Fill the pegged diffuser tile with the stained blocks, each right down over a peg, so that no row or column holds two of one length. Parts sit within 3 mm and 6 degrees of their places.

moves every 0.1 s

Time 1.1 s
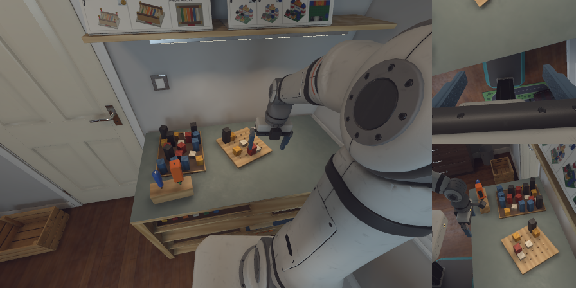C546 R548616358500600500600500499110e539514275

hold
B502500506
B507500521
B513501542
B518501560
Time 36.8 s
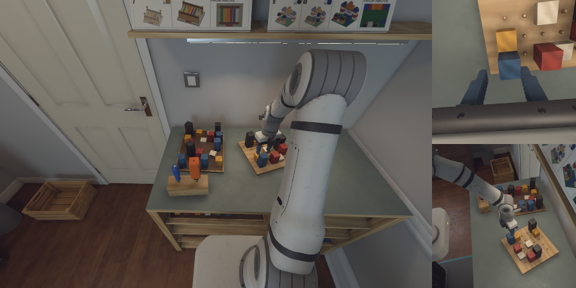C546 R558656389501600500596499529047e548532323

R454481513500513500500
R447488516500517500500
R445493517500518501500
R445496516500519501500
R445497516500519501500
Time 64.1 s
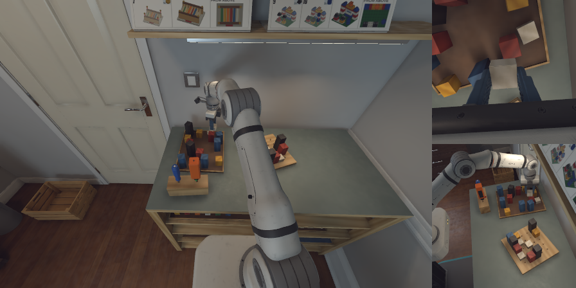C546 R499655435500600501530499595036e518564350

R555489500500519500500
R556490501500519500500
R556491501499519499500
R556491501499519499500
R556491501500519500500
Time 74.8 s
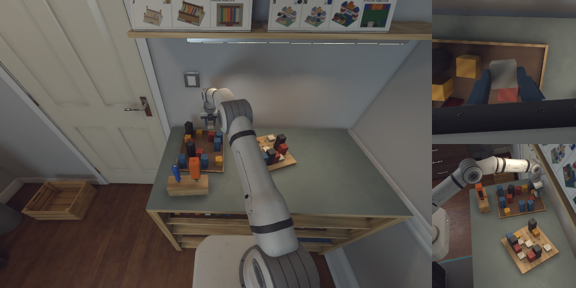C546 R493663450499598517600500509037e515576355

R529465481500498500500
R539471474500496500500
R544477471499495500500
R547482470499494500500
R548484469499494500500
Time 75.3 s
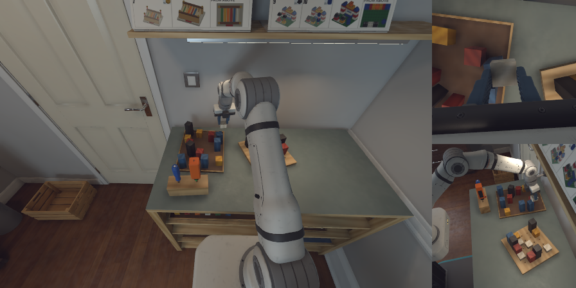C546 R513651437497599517599500517036e526554345

R547485468500494500500
R547485469500495499500
R547486469499495499500
R548486469499494500500
R548488469499494500500
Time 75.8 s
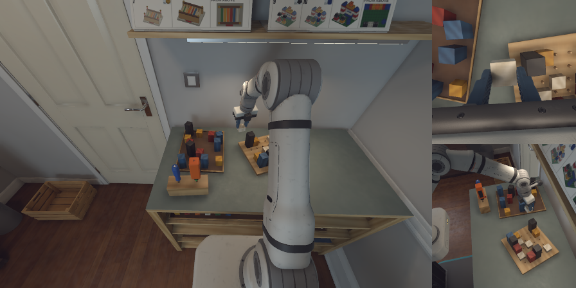C546 R537643421495599517596500527036e538539332

R548490469499495500500
R543499472499496499500
R536507476
R523514485
R511516493500500500500
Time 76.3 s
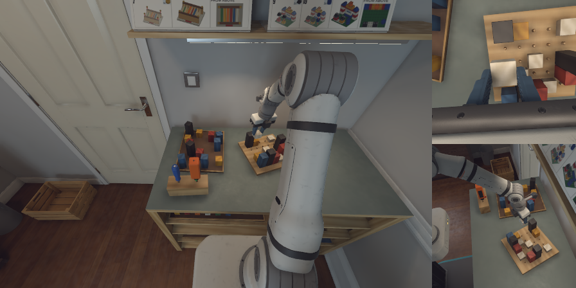C546 R555645410495599516595500531036e547533325

R503512499
hold
hold
hold
hold
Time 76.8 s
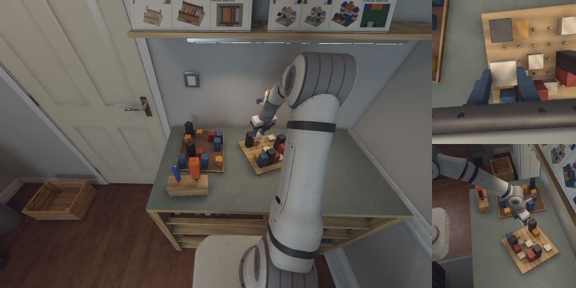C546 R555648410495599516595500531036e547534326

R497501507501500500500
R495503514502500500500
R495508514502500501500
R497512509
R499516503501500500500
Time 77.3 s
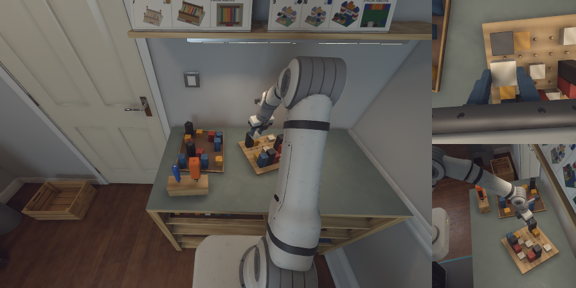C546 R554651414494598518595500531036e547537329

R500517501
R500518500
R500517500
R500516500
R500517500
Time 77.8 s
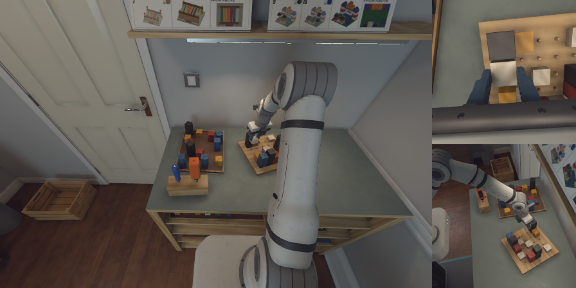C546 R554660415495598518595499531036e547540333

R500517501
R500517501
R500517500
R500517500
R500517500
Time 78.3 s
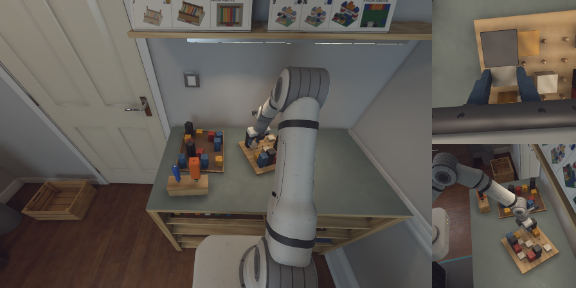C546 R554669415495598518595499532036e548545338

R500517500
R500517500
R500516500
R500514500
R500511500
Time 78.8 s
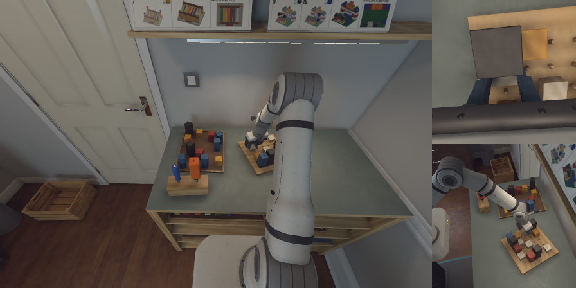C546 R553677415495598518595499532036e548549342

R500507500
hold
hold
R500501500500500500511
hold
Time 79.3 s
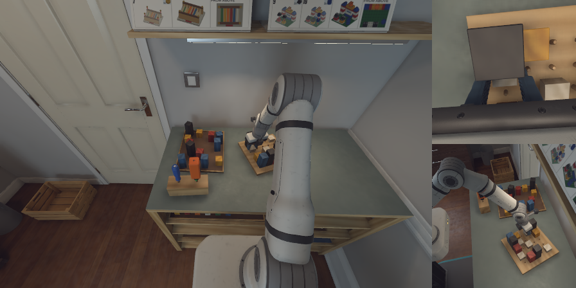C546 R553678415495598519595499532044e549550342

hold
hold
R500494499
R500485499
R500474499
